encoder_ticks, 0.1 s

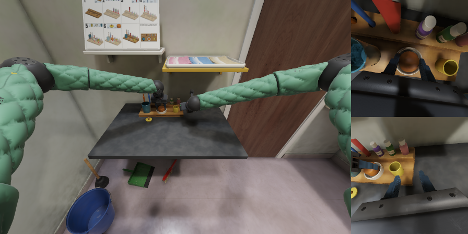R joints 109 35 -122 111 33 -49 -86, 880 -67 87, 79 20 -57, 25 -97 0, 49. L joints 106 31 -117 92 80 -58 -117, 936 110 59, 43 -2 -90, -6 -100 -1, 51. Torso joints 537. Base. Head 0 34. Camera 153 0 514, 82 0 -58, 0 -100 0
3289,2442,657,3309,2425,1494,1072,49,3254,2396,722,3094,2953,1386,717,51,537,0,0,2048,2048,2440

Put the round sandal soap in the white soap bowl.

3289,2442,657,3309,2425,1494,1072,49,3250,2396,722,3093,2949,1389,719,45,537,0,0,2048,2049,2440
